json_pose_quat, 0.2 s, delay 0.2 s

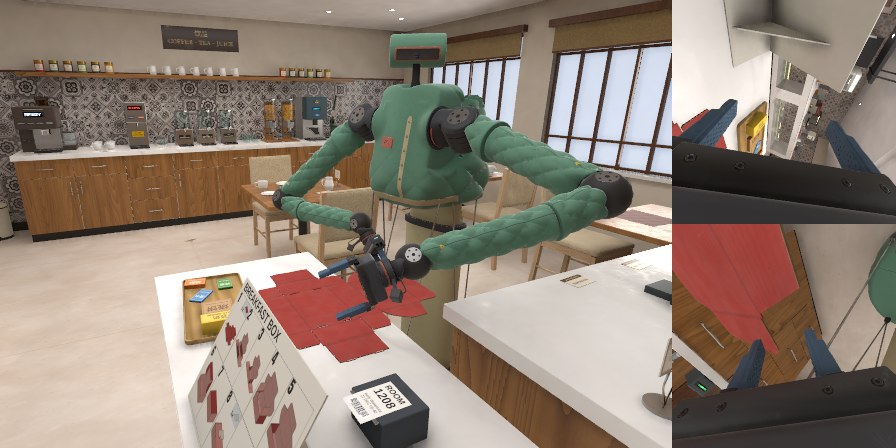R 270 79 865, 3 72 -69, -32 -65 -69, 50. L 806 406 1048, 81 -47 -35, 30 -17 94, 110. Base. Camera 1375 1091 1499, -62 -73 -29, -76 65 0
{"right": {"position": [0.270, 0.079, 0.865], "rotation": [0.391, -0.906, 0.152, 0.049], "gripper": 0.050}, "left": {"position": [0.806, 0.406, 1.048], "rotation": [0.495, 0.711, 0.411, 0.284], "gripper": 0.110}, "base": [0.000, 0.000, 0.000]}

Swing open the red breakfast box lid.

{"right": {"position": [0.269, 0.079, 0.865]}, "left": {"position": [0.802, 0.343, 1.042], "rotation": [0.483, 0.788, 0.153, 0.350]}}
